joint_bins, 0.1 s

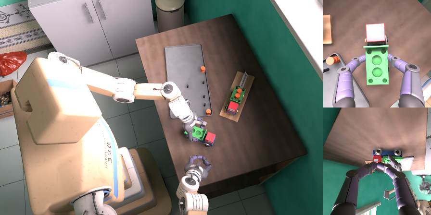R joints 70 52 -96 120 -27 -32 -1, 425 -151 112, 51 49 -71, -69 73 0, 0, tips 0 -8 145, 0 6 146. L joints 40 -11 -27 64 -57 -70 131, 474 -26 51, 29 -30 -91, -74 -67 -1, 45, tips 0 30 145, 0 -31 146. Torso joints 538. Base. Camera 222 -399 1257, 11 42 -90, 93 -37 -6

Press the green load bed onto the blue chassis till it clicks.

128 128 128 128 128 128 128 0 128 128 128 128 128 128 128 128 127 127 129 129 127 61 128 128 128 128 128 128 128 128 128 128
